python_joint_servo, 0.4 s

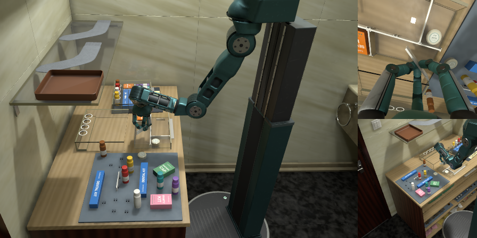R joints 21 19 85 -41 -102 -96, 435 -212 94, 1 -1 -100, 41 91 0, 0, tips 0 -7 151, 10 6 152, -6 3 151. Torso joints 752. Base. Camera 592 1033 1014, -22 -79 -57, -97 24 4
arm.servo_j([0.366, 0.336, 1.479, -0.719, -1.781, -1.684])
arm.gripper.move(0.000)
arm.move_thumb(0.000, -0.007, 0.151)
arm.move_index(0.010, 0.006, 0.152)
arm.move_middle(-0.006, 0.003, 0.151)
torso.move(0.752)
base.move(0.000, 0.000, 0.000)

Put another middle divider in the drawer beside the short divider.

arm.servo_j([0.654, 0.394, 1.369, -0.710, -1.939, -1.427])
arm.gripper.move(0.004)
arm.move_thumb(0.000, 0.006, 0.143)
arm.move_index(-0.009, -0.006, 0.139)
arm.move_middle(0.012, -0.007, 0.138)
